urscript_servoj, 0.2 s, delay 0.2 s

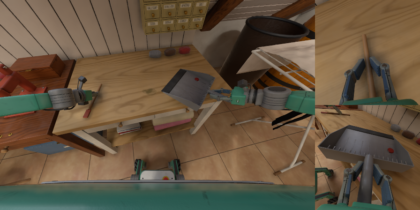R joints 97 75 51 116 -4 -11 75, 475 -291 80, 49 75 -45, 84 -55 -1, 22. L joints 74 68 76 119 19 50 82, 531 375 18, 72 -1 -69, -2 -100 0, 14. Torso joints 265. Base. Head 0 55. Camera 114 -1 497, 57 0 -82, 0 -100 0
servoj([1.6993, 1.3069, 0.8864, 2.0330, -0.0711, -0.1955, 1.3049]) # right
rq_move(206) # right
servoj([1.2882, 1.1941, 1.3316, 2.0814, 0.3358, 0.8700, 1.4304]) # left
rq_move(225) # left
set_torso([0.265])
set_base([0.000, 0.000, 0.0000])
set_head([0.0011, 0.9594])

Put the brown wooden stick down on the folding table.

servoj([1.5464, 1.2381, 1.0945, 2.0480, 0.0422, 0.1659, 1.3648]) # right
rq_move(255) # right
servoj([1.2876, 1.1927, 1.3302, 2.0797, 0.3385, 0.8692, 1.4301]) # left
rq_move(253) # left
set_torso([0.264])
set_base([0.000, 0.000, -0.0003])
